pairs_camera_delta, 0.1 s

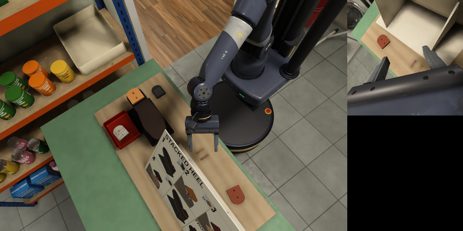R 107 116 783, 11 89 44, -98 3 18, 77. Base. Camera 955, -9 -39 -92

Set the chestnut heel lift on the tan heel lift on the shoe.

position x=+38 y=+37 z=+6 rotation rx=-1.4 ry=-3.2 rz=-5.6
